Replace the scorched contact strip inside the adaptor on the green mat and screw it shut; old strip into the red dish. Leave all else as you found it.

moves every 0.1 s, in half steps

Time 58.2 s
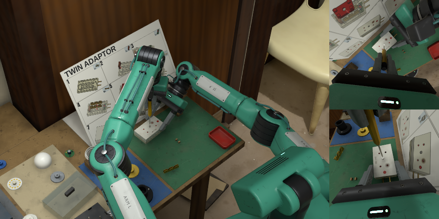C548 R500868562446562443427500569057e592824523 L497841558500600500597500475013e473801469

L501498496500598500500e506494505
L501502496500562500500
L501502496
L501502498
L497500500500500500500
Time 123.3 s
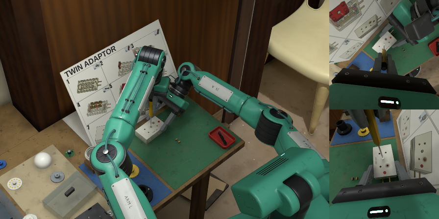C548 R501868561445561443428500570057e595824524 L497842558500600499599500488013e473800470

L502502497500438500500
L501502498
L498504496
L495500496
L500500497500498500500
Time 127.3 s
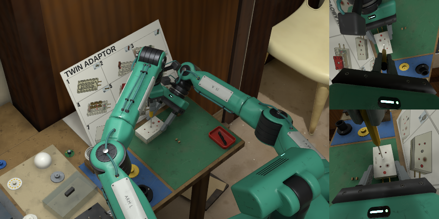C548 R501868561445561443428500570057e595825524 L498842558500600499543500410013e473799469

L500498497500394500500e508502503
L500498497500394500500
L498498499500394500500
L498500499500392500500e507504500
L500500497500400500500
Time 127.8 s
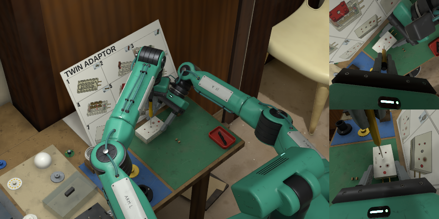C548 R501868561445561443428500570057e595824524 L497842558500600499599500488013e473800469

L502500497500438500500
L502504497500478500500
L500504497
L495500496
L500500497
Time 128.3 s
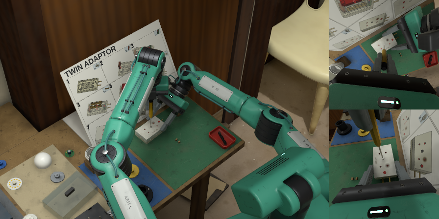C548 R501868561445561443428500570057e595824524 L497843558500600499600500506013e473801469

L504500498
L504502498
L500504497
L498502499501500498500
hold
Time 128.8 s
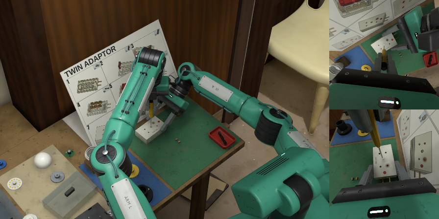C548 R501868561445561443428500570057e595824524 L497843558500600499600500506013e473801469

hold
hold
L501502498502546501500
L501502498502592501500e502496501
L501502498500610500500
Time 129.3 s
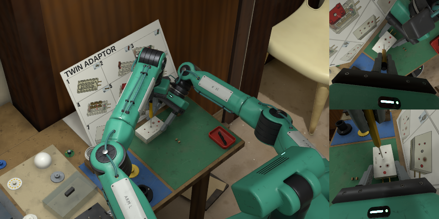C548 R501868561445561443428500570057e594824524 L497843558500600500593500463013e473801469

L500502497500612500500
L502502497500612500500
Re490500497 L502502497500612500500e503496502
L502502497498614499500
L501502496498614499500
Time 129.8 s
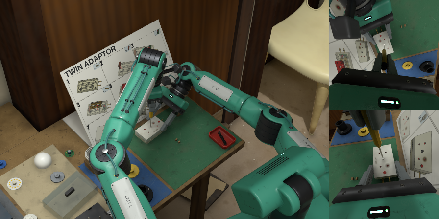C548 R501868561445561443428500570057e595824524 L497843558499600500514500401013e473799469

L501502496498612499500
L501502496498612499500e504498501
L501502496498612499500
L501502496498612499500
L501502496498612499500
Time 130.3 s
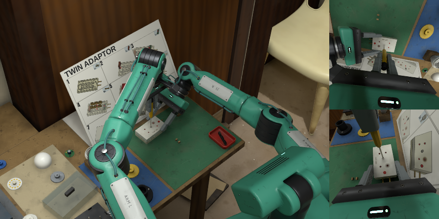C548 R501868561445561443428500570057e595824524 L497843558500600500421500438013e472799469

L501502496498612499500e506498502
L501502496497612500500
L501500496497602500500
L501496496497550500500
L499490494498488499500
